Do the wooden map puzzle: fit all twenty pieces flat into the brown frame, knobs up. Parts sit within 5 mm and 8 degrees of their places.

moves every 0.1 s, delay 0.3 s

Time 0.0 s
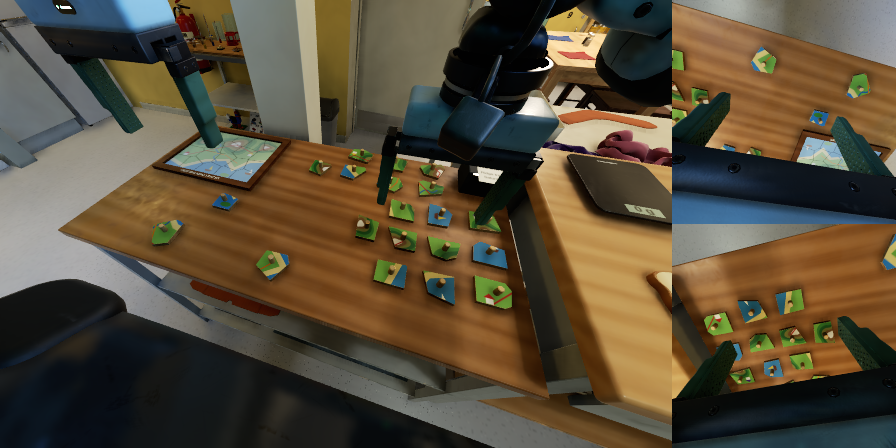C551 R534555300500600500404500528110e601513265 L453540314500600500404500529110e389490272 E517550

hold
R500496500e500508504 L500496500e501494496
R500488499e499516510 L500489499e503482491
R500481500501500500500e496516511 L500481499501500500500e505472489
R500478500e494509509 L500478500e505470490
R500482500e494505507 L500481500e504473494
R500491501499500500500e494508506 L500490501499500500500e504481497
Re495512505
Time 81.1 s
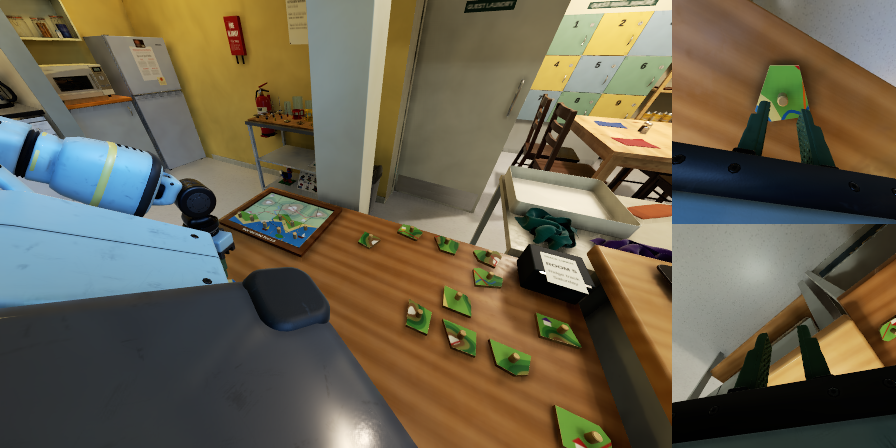C538 R611574191500600500443500582030e597544120 L427620340496599484403501524031e389515306 E556538

hold
L502506499
L503511498
L503515499
L501516500500500500469
L500511500
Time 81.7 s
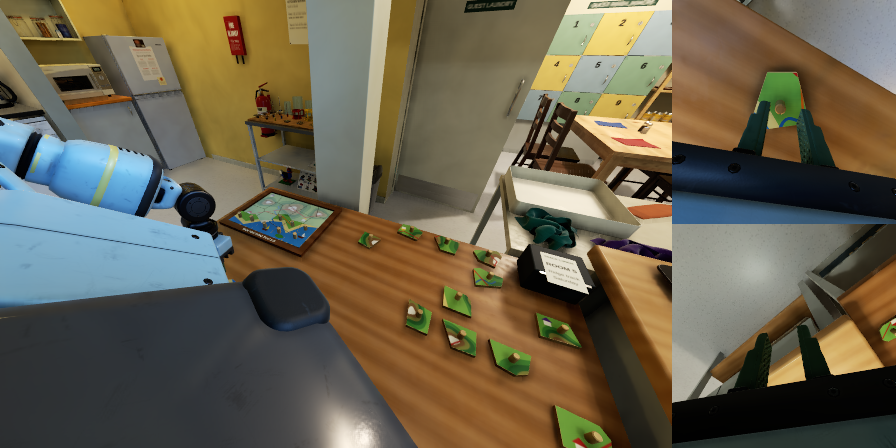C538 R611574191500600500443500582030e597544120 L427622339496598483403500524031e389516308 E556538

L499505500
hold
hold
hold
hold
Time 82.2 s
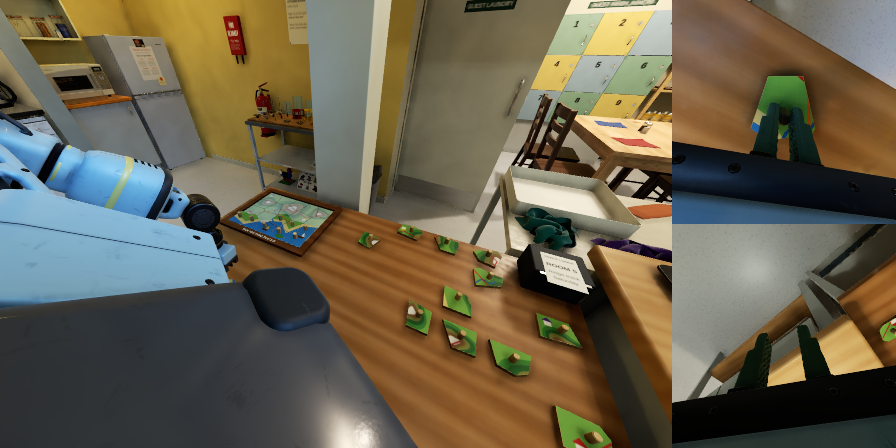C538 R611574191500600500443500582030e597544120 L428627339496598483403501524012e390518311 E556538

hold
L500493500
L500484501501503501500
L500473507501513501500e497493488
L502467517500523500500
L504471533499532500500
L506481547499539500500
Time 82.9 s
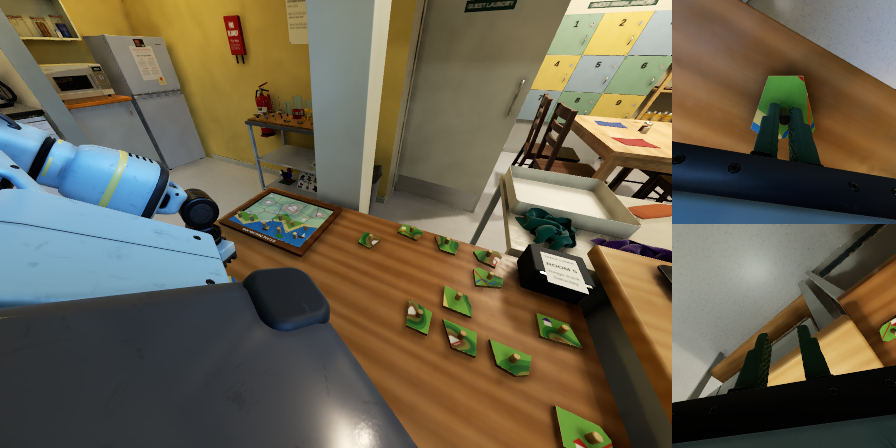C538 R611574191500600500443500582030e597544120 L428621340494599484405499532011e389516307 E556538

L507492555500542500500
L507498558501542500500e511524532
L507500558501542500500
L507500557501541500500
L507500557501541501500
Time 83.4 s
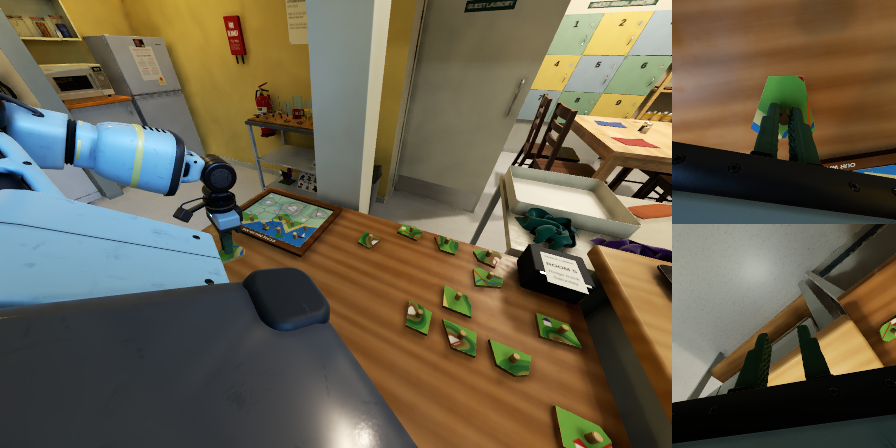C538 R611574191500600500443500582030e597544120 L430612365485599491449500586011e393522318 E556538

L507500558501542500500
L506501558501542500500
L507501558501542500500
L507502557501541500500
L506505553501539500500
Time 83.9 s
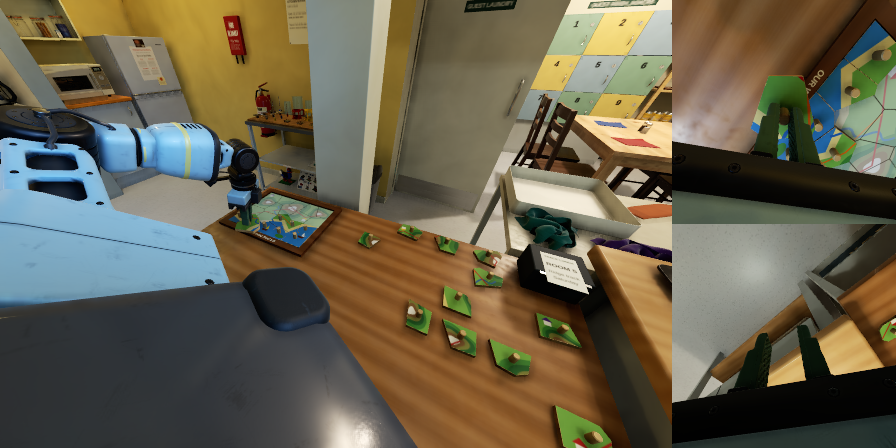C538 R611574191500600500443500582030e597544120 L434612396484599504523500597011e401534333 E556538

L505514542502530501500
L504521530502520501500
L502521517501510500500
L500516507501503500500
L499508502
